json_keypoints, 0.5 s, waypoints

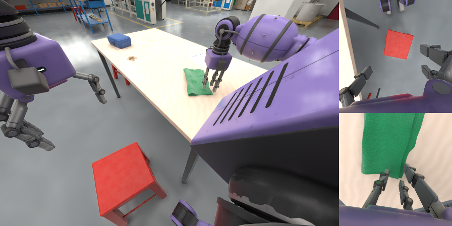R 321 -615 799, 1 2 -100, -80 -60 -2, 35. L 480 -88 944, 0 0 -100, 0 100 0, 128. Camera 197 -65 1166, 38 -55 -75, -82 -57 0
{"right": {"points": [319.4, -616.4, 918.6, 343.1, -597.9, 799.2, 299.0, -631.1, 798.1]}, "left": {"points": [480.2, -87.6, 1064.5, 480.1, -13.6, 944.5, 480.1, -161.6, 944.5]}}

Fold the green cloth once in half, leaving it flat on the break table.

{"right": {"points": [344.1, -653.6, 975.3, 384.3, -622.6, 856.0, 306.2, -681.9, 854.6]}, "left": {"points": [480.1, -87.5, 1064.4, 480.1, -13.5, 944.4, 480.1, -161.5, 944.4]}}
